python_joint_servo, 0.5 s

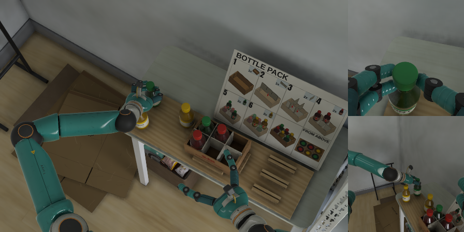R joints 86 58 4 141 85 -76 125, 385 -49 455, 47 85 -24, 88 -48 3, 126, tips 0 -75 146, 12 74 147, -12 74 147. L joints 97 82 -77 113 -148 60 -4, 666 306 155, 82 12 -56, 14 -99 -1, 21, tips 0 19 144, 12 -20 146, -12 -18 145. Torso joints 380. Camera 2 -255 1768, 34 25 -91, 45 -89 -7
right.servo_j([1.505, 1.009, 0.068, 2.468, 1.486, -1.326, 2.174])
right.gripper.move(0.126)
right.move_thumb(0.000, -0.075, 0.146)
right.move_index(0.012, 0.074, 0.147)
right.move_middle(-0.012, 0.074, 0.147)
left.servo_j([1.691, 1.423, -1.346, 1.968, -2.582, 1.048, -0.077])
left.gripper.move(0.021)
left.move_thumb(0.000, 0.019, 0.144)
left.move_index(0.012, -0.020, 0.146)
left.move_middle(-0.012, -0.018, 0.145)
torso.move(0.380)

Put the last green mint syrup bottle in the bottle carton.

right.servo_j([1.505, 1.010, 0.070, 2.468, 1.487, -1.326, 2.174])
left.servo_j([1.912, 1.488, -1.287, 2.003, -2.294, 1.135, -0.269])
left.gripper.move(0.006)
left.move_thumb(0.000, -0.005, 0.132)
left.move_index(0.012, 0.001, 0.137)
left.move_middle(-0.012, -0.001, 0.139)
